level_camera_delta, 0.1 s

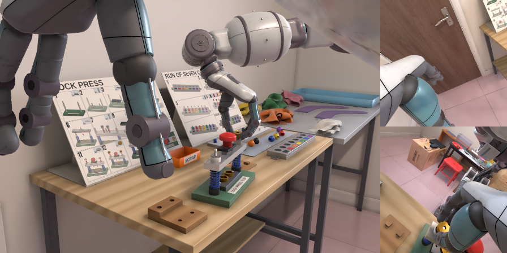R 136 245 935, 0 100 2, 91 1 -42, 19, tips 22 38 153, 34 77 154, 9 78 154. L -87 81 269, 0 100 0, 88 0 -47, 119, tips 22 14 152, 30 -130 154, 6 -130 154. Base. Camera 387, 0 24 97, 100 -2 0

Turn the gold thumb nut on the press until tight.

R501501500499557500485t501515496i499494498m500491497 L500500500 B500500500
